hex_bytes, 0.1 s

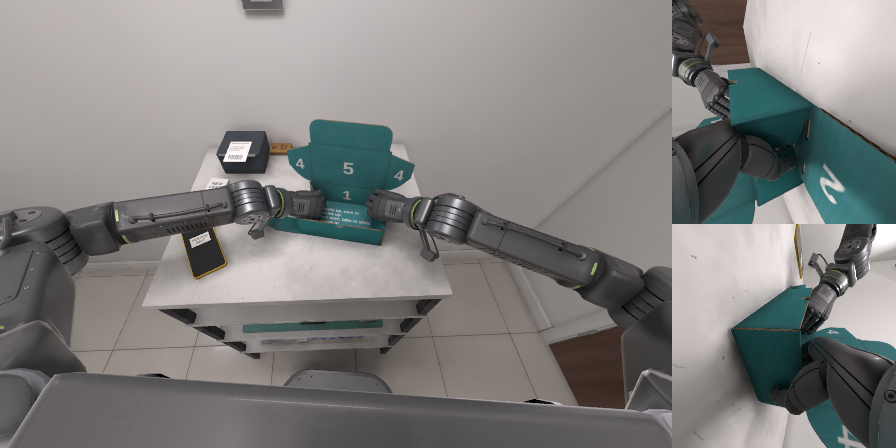R 113 467 381, 8 72 69, -98 -6 17, 15, tips 13 27 103, 18 56 104, 4 53 104, -10 55 102, -23 57 92. L -57 487 414, 12 64 76, -97 -8 23, 0, tips 14 -36 104, 17 -47 105, 1 -41 105, -9 -39 101, -23 -41 91. Base. Camera 1356, 0 81 59, 100 0 0

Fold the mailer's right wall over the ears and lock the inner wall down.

8027F07FD7EA7FB814FFF8008008008008008008008008008008008008008008008018047FF800800800FFF800800800800800800800800800800800800800800800800800800
